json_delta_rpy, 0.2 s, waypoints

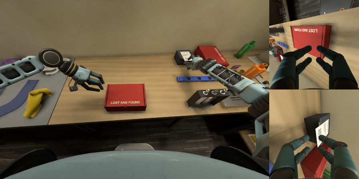R 701 -438 86, 82 -13 -56, 55 -9 83, 23, tips 18 -20 131, 19 19 131, -19 19 131, -19 -20 131. L 426 178 169, 1 -57 -82, -1 82 -57, 12, tips 19 14 131, 19 -14 131, -19 -14 131, -19 13 131. Base. Head -1 56. Camera 125 -1 584, 55 -1 -83, -1 -100 0

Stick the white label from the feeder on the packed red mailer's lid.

{"right": {"position": {"x": 4.6, "y": -0.7, "z": -1.0}, "grip": 0.19, "thumb": {"thumb_x": 0.0, "thumb_y": 1.5, "thumb_z": -0.5}, "index": {"index_x": 0.0, "index_y": -1.9, "index_z": -0.5}, "middle": {"middle_x": 0.0, "middle_y": -1.9, "middle_z": -0.5}, "ring": {"ring_x": 0.0, "ring_y": 1.9, "ring_z": -0.5}}, "left": {"grip": 0.11, "thumb": {"thumb_x": 0.0, "thumb_y": 0.3, "thumb_z": 0.0}, "index": {"index_x": 0.0, "index_y": -0.6, "index_z": 0.5}, "middle": {"middle_x": 0.0, "middle_y": -0.4, "middle_z": 0.1}, "ring": {"ring_x": 0.0, "ring_y": 0.4, "ring_z": 0.1}}, "base": {"forward": 0.0, "left": -0.1, "turn_left": 0.0}}
